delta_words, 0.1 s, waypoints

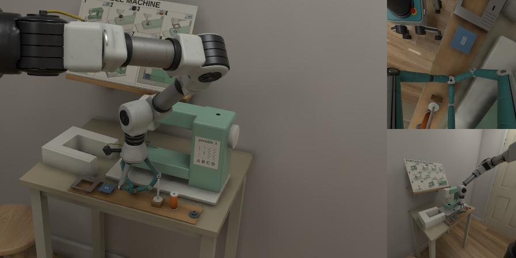R -128 954 1317, 0 100 1, 42 -1 91, 13, tips 0 -12 166, 12 7 166, -12 6 166. Base. Camera 1757, 3 47 88, 100 -6 0

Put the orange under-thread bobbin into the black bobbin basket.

R left 1 up 33 away 27 close 13t500501499i497498499m503499498 B500500500
